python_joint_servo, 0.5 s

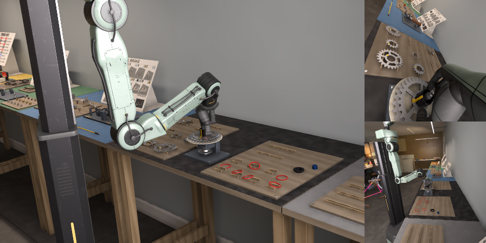R joints -11 -2 119 35 -97 -62, 435 191 91, 8 1 -100, 15 99 3, 30, tips 22 23 129, 22 90 131, 8 53 88, -14 48 78. Torso joints 751. Base. Camera -66 -1510 691, 22 93 -29, 96 -26 -8
arm.servo_j([-0.186, -0.037, 2.073, 0.609, -1.689, -1.078])
arm.gripper.move(0.030)
arm.move_thumb(0.022, 0.023, 0.129)
arm.move_index(0.022, 0.090, 0.131)
arm.move_middle(0.008, 0.053, 0.088)
arm.move_ring(-0.014, 0.048, 0.078)
torso.move(0.751)
base.move(0.000, 0.000, 0.000)

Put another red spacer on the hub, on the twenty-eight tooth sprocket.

arm.servo_j([-0.185, -0.014, 2.126, 0.616, -1.752, -1.034])
arm.move_thumb(0.022, 0.022, 0.129)
arm.move_middle(0.008, 0.052, 0.089)
arm.move_ring(-0.014, 0.049, 0.080)
